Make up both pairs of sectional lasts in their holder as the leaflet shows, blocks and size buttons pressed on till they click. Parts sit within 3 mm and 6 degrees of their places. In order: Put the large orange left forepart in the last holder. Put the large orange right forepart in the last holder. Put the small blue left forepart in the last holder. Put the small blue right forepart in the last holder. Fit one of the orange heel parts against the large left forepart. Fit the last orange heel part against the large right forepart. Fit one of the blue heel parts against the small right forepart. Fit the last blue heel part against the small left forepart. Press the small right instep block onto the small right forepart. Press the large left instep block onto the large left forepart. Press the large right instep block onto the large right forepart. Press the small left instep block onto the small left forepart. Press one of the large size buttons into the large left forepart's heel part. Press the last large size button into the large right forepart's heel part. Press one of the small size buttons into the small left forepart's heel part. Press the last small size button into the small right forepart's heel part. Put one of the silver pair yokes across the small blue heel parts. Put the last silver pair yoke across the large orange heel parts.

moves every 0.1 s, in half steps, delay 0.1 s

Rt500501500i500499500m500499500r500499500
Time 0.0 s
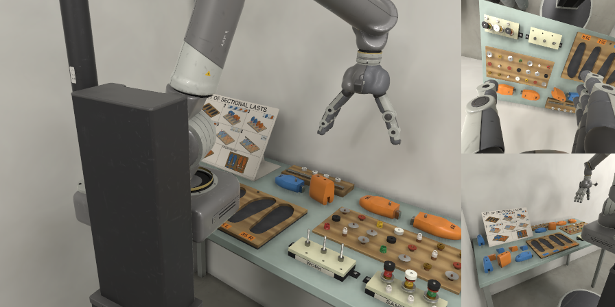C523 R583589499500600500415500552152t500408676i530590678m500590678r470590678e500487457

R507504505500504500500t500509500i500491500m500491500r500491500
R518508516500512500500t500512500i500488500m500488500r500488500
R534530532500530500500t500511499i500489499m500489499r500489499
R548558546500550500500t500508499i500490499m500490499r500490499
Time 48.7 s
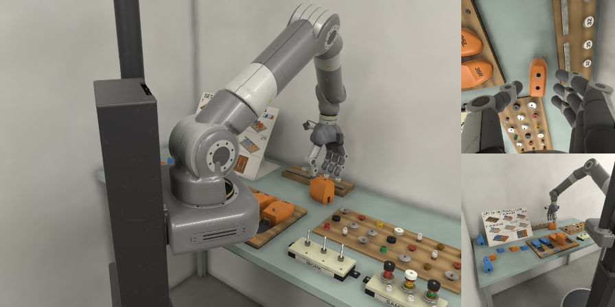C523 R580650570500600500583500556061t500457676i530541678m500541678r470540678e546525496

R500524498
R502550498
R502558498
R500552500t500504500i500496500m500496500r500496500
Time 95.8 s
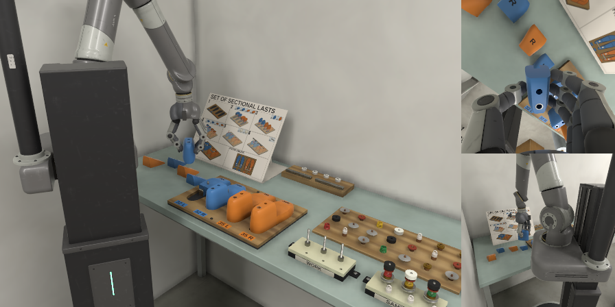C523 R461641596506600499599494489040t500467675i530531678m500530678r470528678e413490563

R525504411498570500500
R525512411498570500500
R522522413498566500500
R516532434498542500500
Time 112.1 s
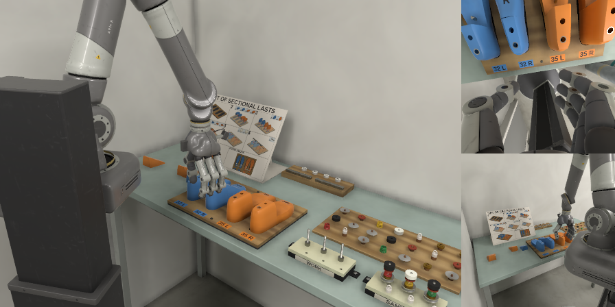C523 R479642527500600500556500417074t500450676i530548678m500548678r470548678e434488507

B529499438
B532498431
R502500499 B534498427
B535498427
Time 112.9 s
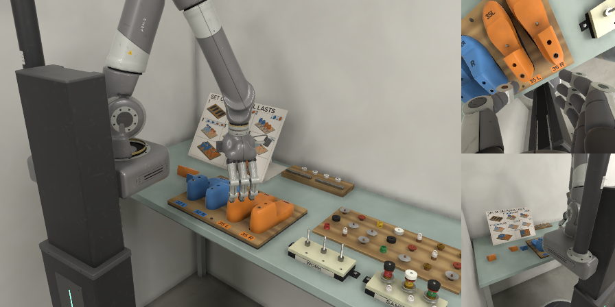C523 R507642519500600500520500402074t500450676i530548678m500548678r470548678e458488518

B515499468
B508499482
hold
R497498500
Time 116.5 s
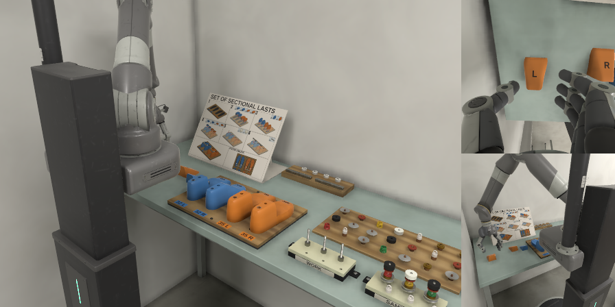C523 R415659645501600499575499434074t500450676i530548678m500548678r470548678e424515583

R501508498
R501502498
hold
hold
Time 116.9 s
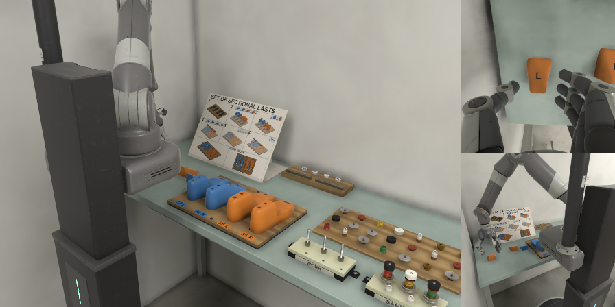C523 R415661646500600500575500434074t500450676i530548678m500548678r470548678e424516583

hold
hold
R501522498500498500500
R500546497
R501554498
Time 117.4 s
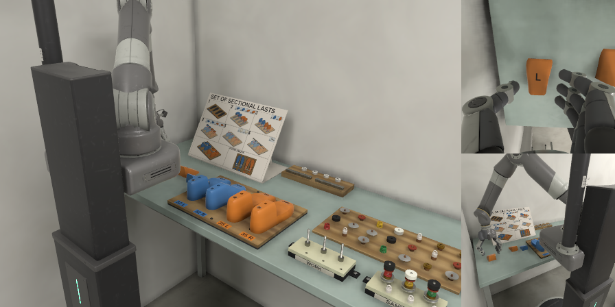C523 R415666645500600499576500435074t500450676i530548678m500548678r470548678e424519586

R500548500t500504500i500496500m500496499r500496500
R500534500t500505500i500490500m500490499r500490500
R500520500t500505500i500495500m500495500r500495500
R500510500t500505500i500495500m500495500r500495500
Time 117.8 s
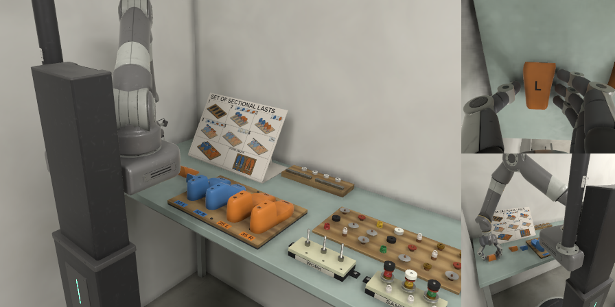C523 R415674645500600499576499435064t500454676i530541678m500541678r470541678e423524590

Rt500505500i500496500m500496500r500496500
Rt500505500i500495500m500495500r500495500
Rt500505500i500495500m500495500r500495500
Rt500505500i500495500m500495500r500495500
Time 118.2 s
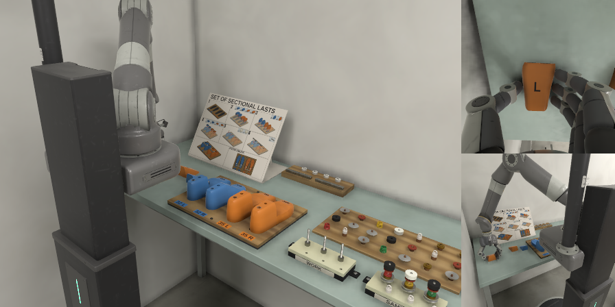C523 R415674646500600500576500435057t500458676i530538678m500538678r470537678e423524590

Rt500501500i500500501m500500501r500501500
Rt500517496i500492498m500492498r500493498
Rt500534489i500483496m500483496r500484496
Rt500546481i500476493m500475493r500477494
Rt500543482
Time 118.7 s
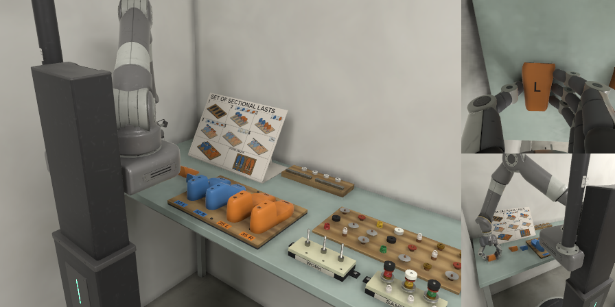C523 R415674646500600500576499435052t500461675i530536678m500537678r470535677e423524590

Rt500543482i500475493m500473493r500476494
Rt500541484i500476494m500474493r500477494
R500502497502500501500t500540484i500477494m500475493r500478494
Rt500539485
Rt500538486i500478495m500476494r500479495
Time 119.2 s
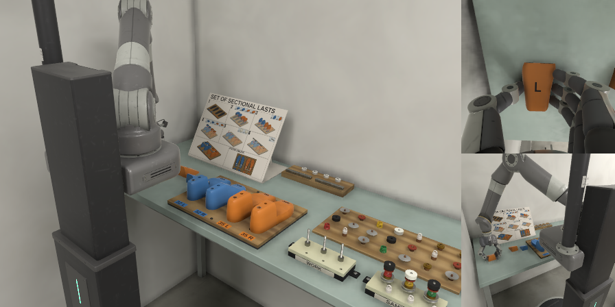C523 R415674645500600500576500435051t500462675i530536678m500537678r470535677e423524589

R501486498t500537486
R504458495
R518432482
R541418458t500536488i500480495m500477494r500480495e535432443
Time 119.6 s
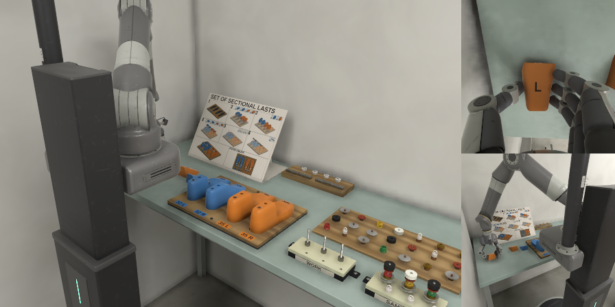C523 R416668645500600500576500435051t500462675i530535678m500537678r470535678e424517585

R562424440t500535488m500478494
R578442427t500534488r500481495
R584460419497502500500
R587474416
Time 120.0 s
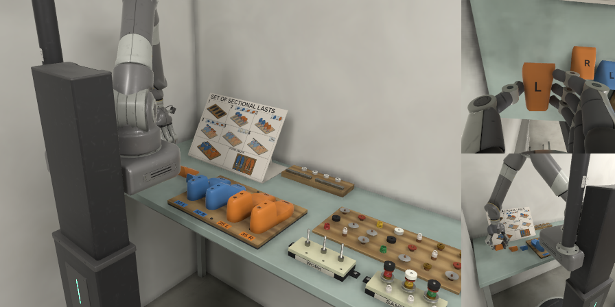C523 R431653631500600501576501435051t500462675i530535678m500537678r470535678e434503570

R590482416
R591488415
R590492413497502497500
R588496415
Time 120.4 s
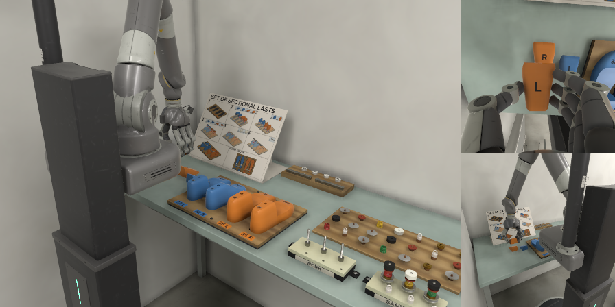C523 R451649612500600500575500434051t500462675i530535678m500537678r470535678e442496558

R588496415
R588496415
R590496413497502500500e545488457
R591496415
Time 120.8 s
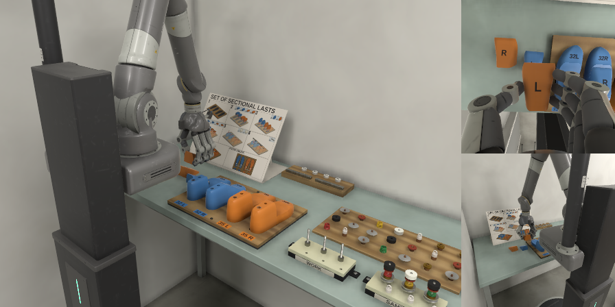C523 R470649593500600500575499434051t500462675i530535678m500537678r470535678e452493548

R590496416
R588496415498502499500
R588496415
R588498415
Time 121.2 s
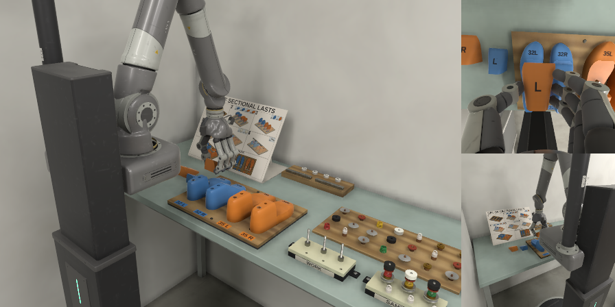C523 R490648573500600499574499433051t500462675i530535678m500537678r470535678e460491539

R590496416498502499500t500533489i500481495
R588496415
R578496424
R561498441
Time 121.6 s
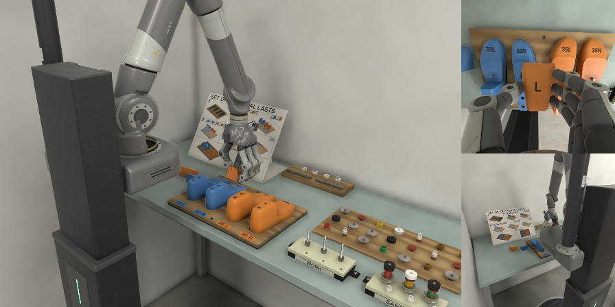C523 R510647555500600499573499432051t500462675i530536678m500537678r470535678e468492531

R540502463
R519506484
R505508497
R500504500
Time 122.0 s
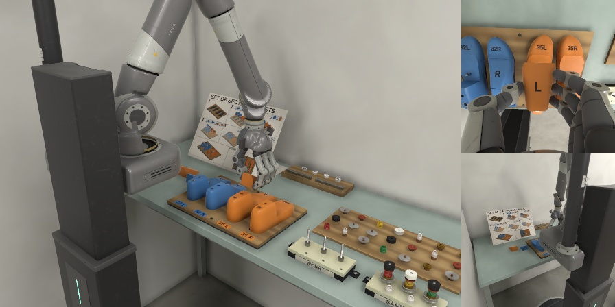C523 R517648548500600499573499432051t500462675i530536678m500537678r470535678e471493530

R500500500498500499500
hold
hold
hold
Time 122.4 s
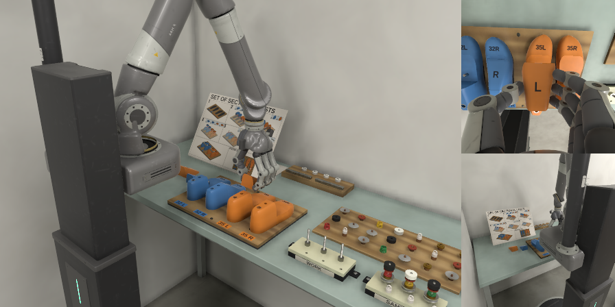C523 R517648548501600498573498432051t500462675i530535678m500537678r470535678e471493531

R500520500497500500500
R500542503496500502500
R500546503496500502500
R498538499
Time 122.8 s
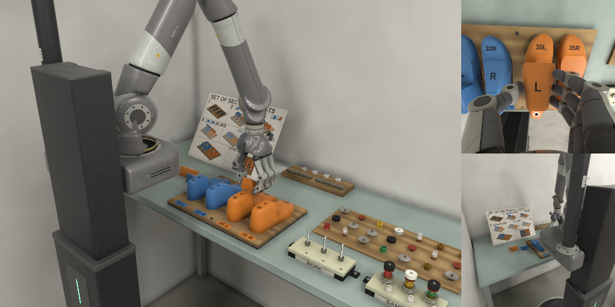C523 R518654548500600496573497432051t500462675i530535678m500537678r470535678e477498535

R495526496
R497516497
R498514499
R500516500
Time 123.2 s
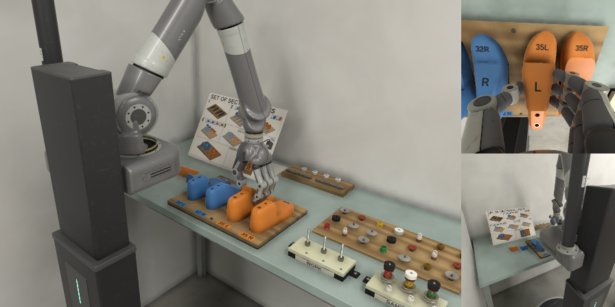C523 R517660547500600495573497432051t500462675i530535678m500537678r470535678e481500537

R500516500
R500516500
R500516500
R500518500
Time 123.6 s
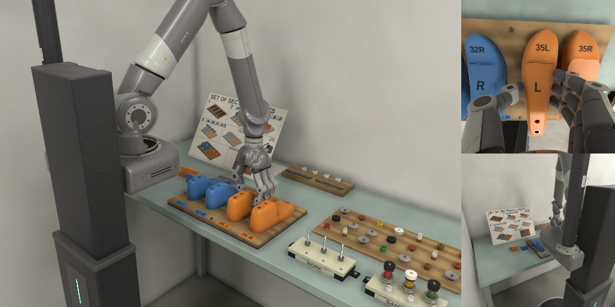C523 R517663547500600495573497432051t500462675i530536678m500537678r470535678e483502538

R500526500t500535488m500479495
R500530500
Rt500536487i500479495m500478495r500480495
Rt500537486
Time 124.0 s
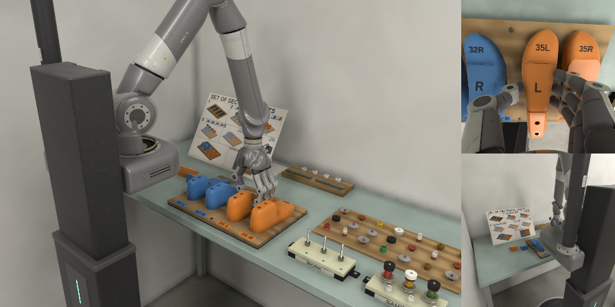C523 R517663547501600496573497432051t500462675i530536677m500537678r470535678e483502538

hold
Rt500539485i500478495m500477494r500479494
R500526500t500538486
R500516500t500532490i500481497m500480496r500482496
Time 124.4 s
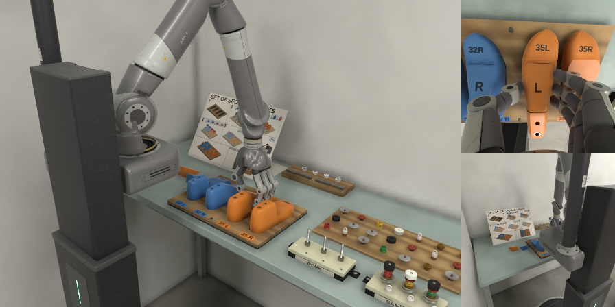C523 R517663547501600496573496432051t500462674i530536677m500537678r470535678e483502539

R500504500t500523494i500487498m500486497r500488497
R500502500t500508498i500495499m500495499r500496499
R500496500t500499500i500501500m500501500r500501500e502498491
R502472501t500498500i500502500m500502500r500502500
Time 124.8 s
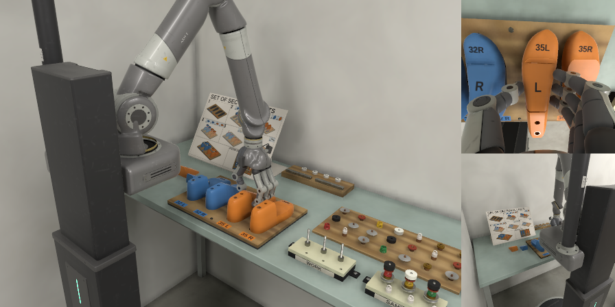C523 R517663547501600496573496432053t500461675i530537677m500538678r470536678e483502538

R508446506499496502500t500500499i500501500m500501500r500500499
R526444522500476500500t500499500i500502500m500502500r500502500
R537460540502454501500t500496501i500505500m500504500r500506500
R514480557500438503500t500495501
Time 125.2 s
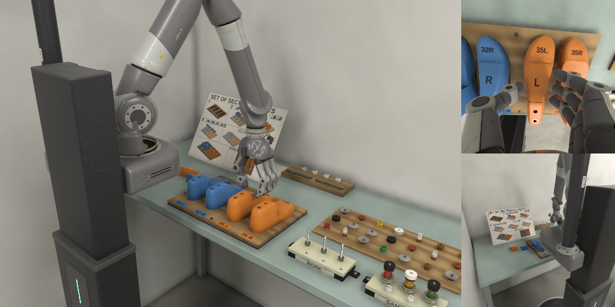C523 R521653551501600496582496442056t500460674i530538677m500539678r470537677e477497534

R475494566500430500500t500496501
R450500568500426500500t500497501
R443500564502426501500i500501501m500501500
R442500559502428501500
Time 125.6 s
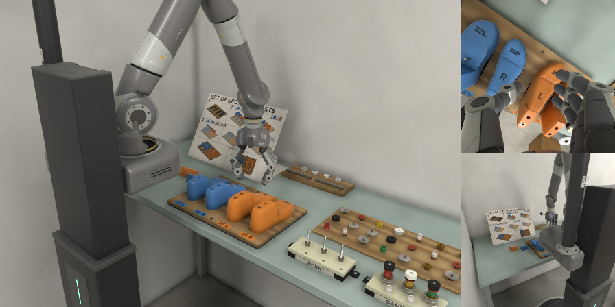C523 R515651565502600497600497493063t500456676i530542677m500542678r470542678e474497537

R441500557502428501500
R437500559502426501500
R438502557502426501500
R439502556500428503500e501504508
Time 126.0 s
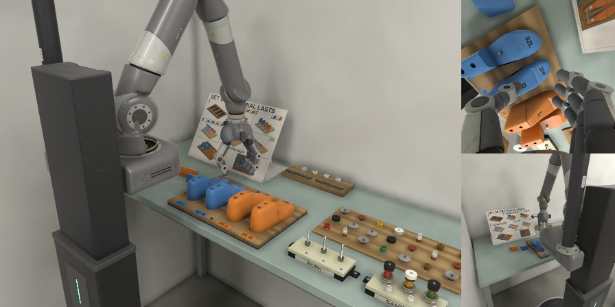C523 R502651578503600499587498549064t500455676i530543678m500543678r470542678e471496540

R439500556500428503500e505506510
R441500557500428503500
R439502556500428503500
R438502557500428503500
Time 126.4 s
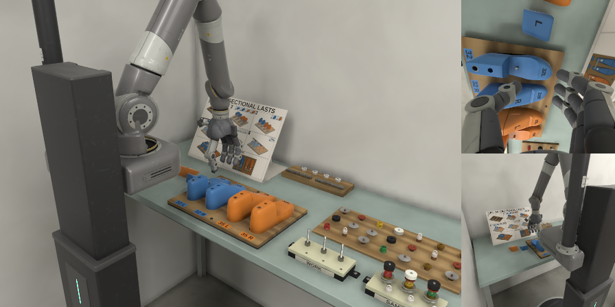C523 R488651591502600500547499588065t500455676i530543678m500543678r470542678e472498543

R441502557502428501500
R439502556502428501500
R439504556499426502500
R438506557499426502500
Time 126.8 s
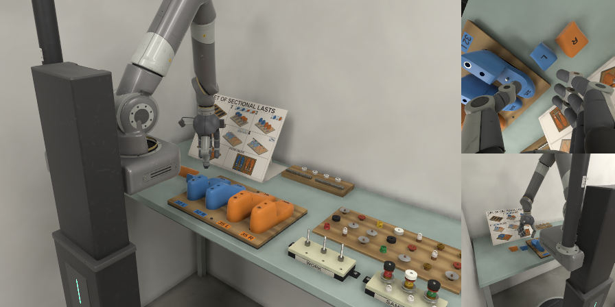C523 R474652604501600501492499600065t500455676i530543678m500543678r470542678e472501550

R439510559499428502500
R439514556500428500500
R442518553500432500500
R452524544500450500500
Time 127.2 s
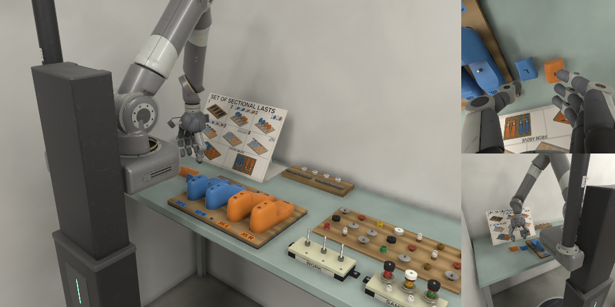C523 R460654616501600500439500580065t500455676i530543678m500543678r470542678e474507560

R467528532502472501500
R483524517502488501500
R495518503
hold
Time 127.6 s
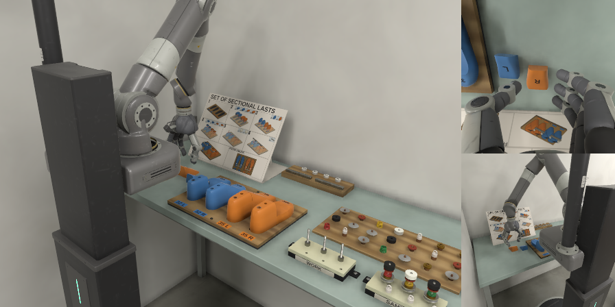C523 R454660622500600500425500566065t500455676i530543678m500543678r470542678e474512566

R501502498
hold
hold
hold
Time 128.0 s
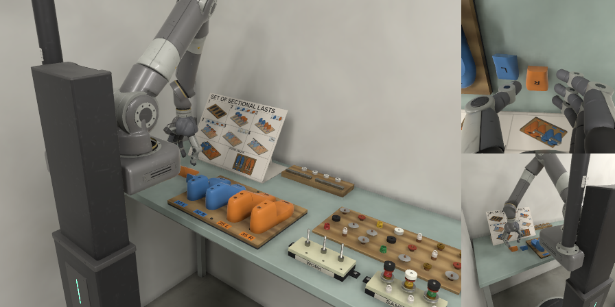C523 R454661622500600500425500566065t500455676i530543678m500543678r470542678e474512566

R502522501
R503546500e511530528
R502554501
R502548501t500504500i500496500m500496500r500496501
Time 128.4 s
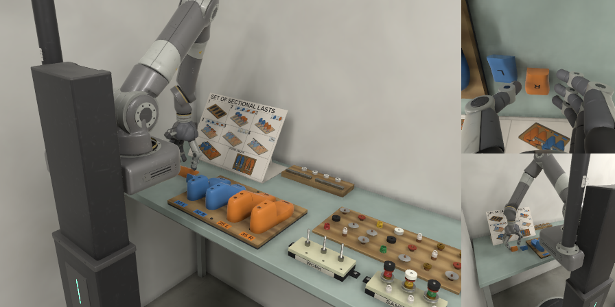C523 R455669622500600500425500566065t500455676i530543678m500543678r470542678e475518571

R500534497t500505500i500495500m500495500
R501520496t500501500i500499500m500499500r500500501
R503508497t500511498i500494499m500495499r500495499
Rt500523495i500488498m500489498r500489498
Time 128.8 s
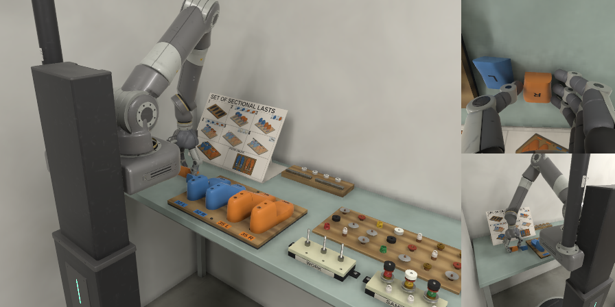C523 R455674622500600500425500566057t500459676i530539678m500539678r470539678e475520574

Rt500523494i500487498m500488498r500488498
Rt500524493i500487497m500486497r500486497
Rt500536486i500480495m500478495r500479495
Rt500538484i500479494m500477494r500478494
Rt500539484i500477494m500475494r500476494
R500502500
Rt500538485
Ri500478495m500476494r500477494
R501498498
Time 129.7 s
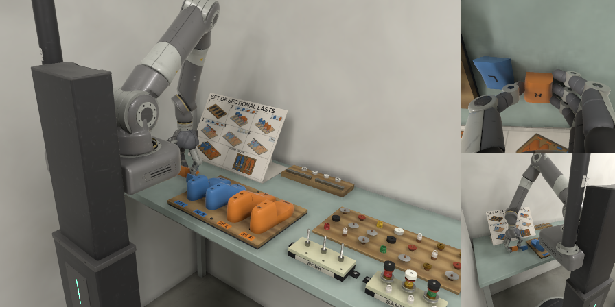C523 R455674622500600501425500566051t500463675i530536678m500538678r470537678e475520574

R503474497
R506446492t500537486r500478495
R522422474
R540412456t500536487i500479495m500477495r500480495
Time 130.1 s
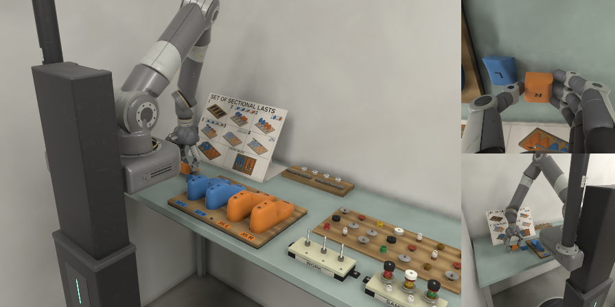C523 R456666620500600500425500566051t500463675i530536678m500538678r470536678e476513566

R557426436
R569444422t500535487i500480495
R576462417t500534487m500478494
R580474413t500534488r500481495
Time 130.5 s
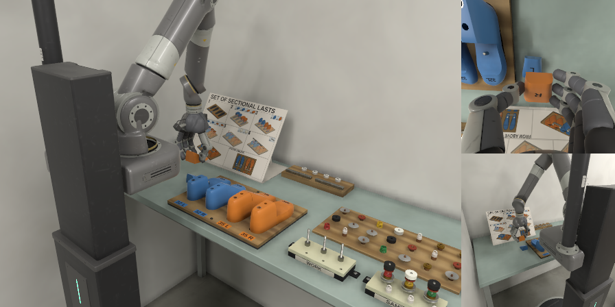C523 R469651606500600501425500566051t500463675i530537678m500538678r470536678e477501545

R579484410t500533488
R579490410e514486422
R581496411500500500500
R582498410
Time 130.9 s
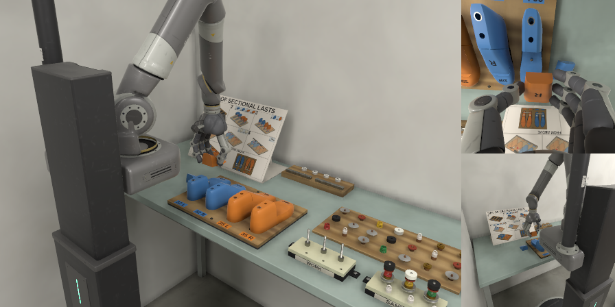C523 R487648586500600501425499566051t500463675i530536678m500538678r470536678e480497527

R579498410
R578498411
R581500411
R581500411
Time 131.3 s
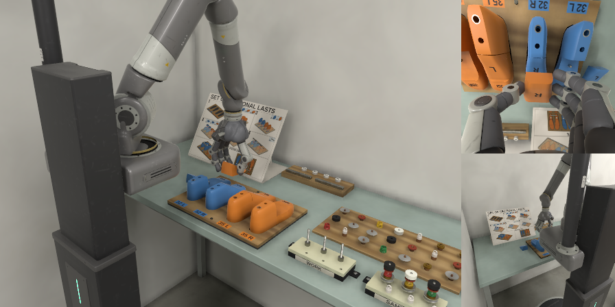C523 R505647566500600501425499566051t500463675i530536678m500538678r470536678e482497513

R579498410500500500500
R579498410
R578498411
R575498415
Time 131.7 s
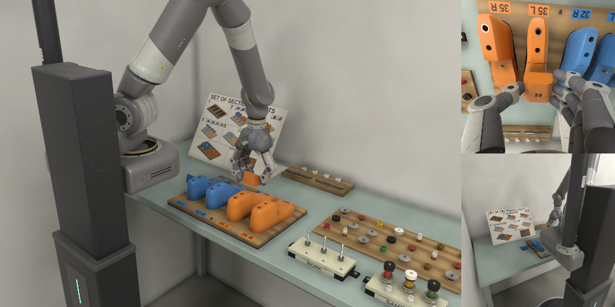C523 R523647546499600502425498566051t500463675i530536678m500538678r470536678e484499499

R561498431
R543500453e512514468
R522506477498498499500
R508510494
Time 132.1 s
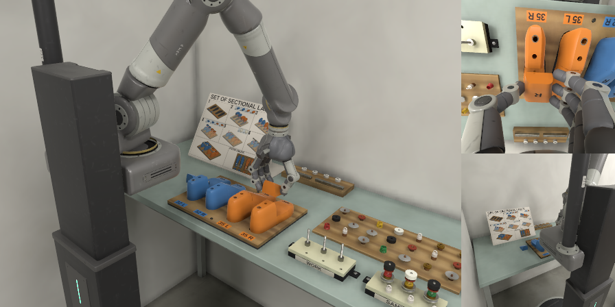C523 R535647532499600502425498566051t500463675i530536678m500538678r470536678e487502491

R502506501
hold
R498500499
hold
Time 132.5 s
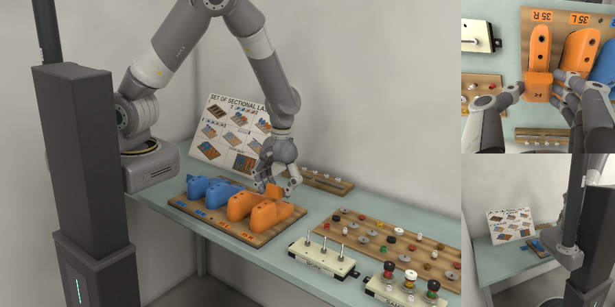C523 R536649532499600501424499565051t500463675i530536678m500538678r470536678e487503492

hold
hold
R499520502503500500500
R497540500504500498500
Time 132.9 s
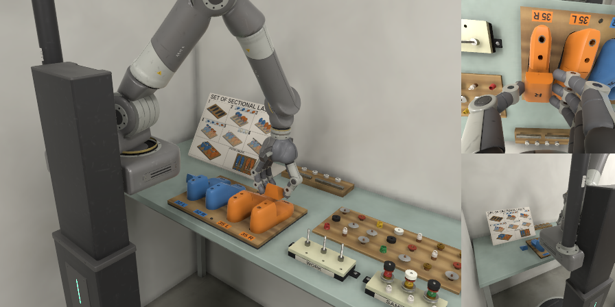C523 R535650532500600502424498565051t500463675i530536678m500538678r470536678e489504491

R498544499504500498500
R497536497
R497526497
R498518499
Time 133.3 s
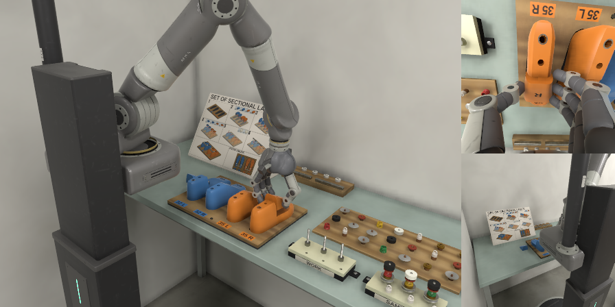C523 R535659531500600504424498565051t500463675i530536678m500538678r470536678e494508492

R500516500
R500514500
R500514500
R500516500
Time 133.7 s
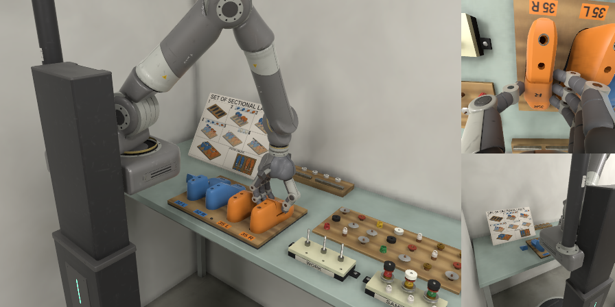C523 R535662531500600504424498565051t500463675i530536678m500538678r470536678e496510493

R500516500
R498520499
R500528500t500534487m500479495
R500532500
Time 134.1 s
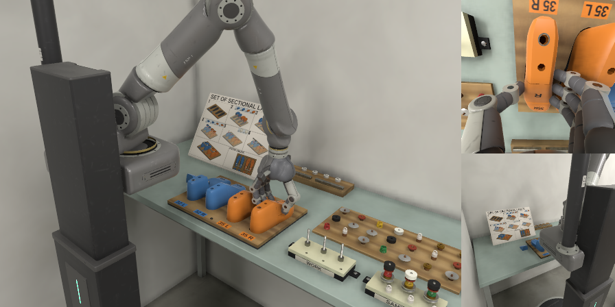C523 R535663531501600504424498565051t500463675i530536677m500538678r470536677e497510493

R498532499t500536487r500481496
Rt500539485i500478495m500477494r500479495
Rt500541484i500477495m500475494r500477495
Rt500541483i500476494
R498528499t500540485i500477495m500476495r500478495
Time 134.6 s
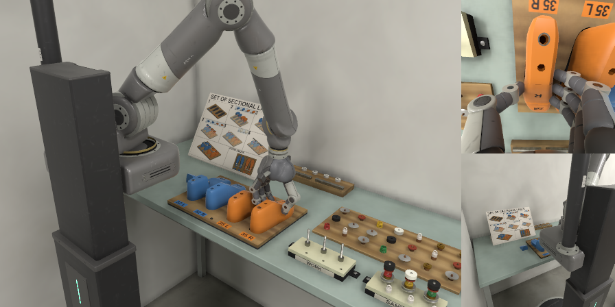C523 R535663531501600504424498565051t500463674i530536677m500538677r470536677e497511493

R498516499t500535488i500480496m500479496r500481496
R498504499t500525493i500486497m500485497r500487497
R498500499t500508498i500495499m500495499r500495499
R498496499t500499500i500501500m500501500r500501500
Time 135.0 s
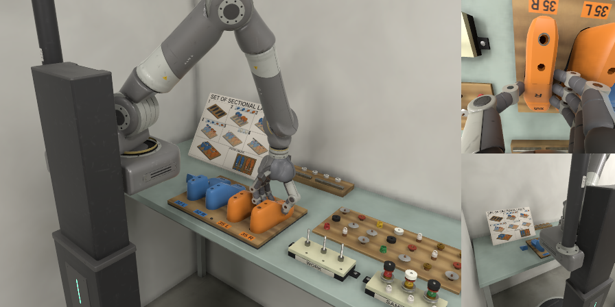C523 R535663531500600504424497565052t500462674i530537678m500538678r470536677e496510492

R497474500t500498500i500502500m500502500r500502500
R495446506t500501500i500500499m500500499r500501500
R476426525t500501500i500499500m500499500
R455424546t500499500i500500501
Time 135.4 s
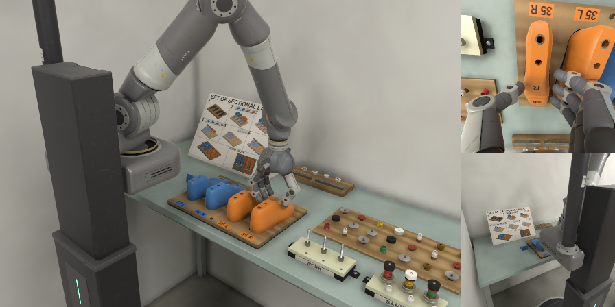C523 R533653534501600504424498565054t500462674i530537677m500539677r470537677e489503493

R434448568499502502500t500498501i500501501r500501501
R423478581
R419494586499502502500
R416498586
